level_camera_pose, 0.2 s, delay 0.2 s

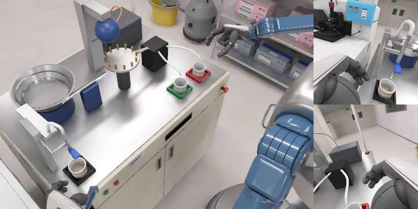R 303 970 1223, -69 63 -35, -45 1 89, 92, tips 22 10 177, 34 123 178, 9 123 178, -14 57 94, -30 56 84. L -286 988 444, 10 73 68, 99 2 -17, 79, tips 21 -16 176, 34 -116 178, 9 -117 177, -14 -57 94, -30 -55 84. Camera 1134, 0 76 65, 100 0 0
R576742556431563465455501589092t500500500i500500500m500500500r500500500l500500500 L428747361510573568599502483079t500500500i500500500m500500500r500500500l500500500

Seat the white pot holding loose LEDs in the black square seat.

R576743556431563465455501589092 L429747361512573568598500482079l500499499
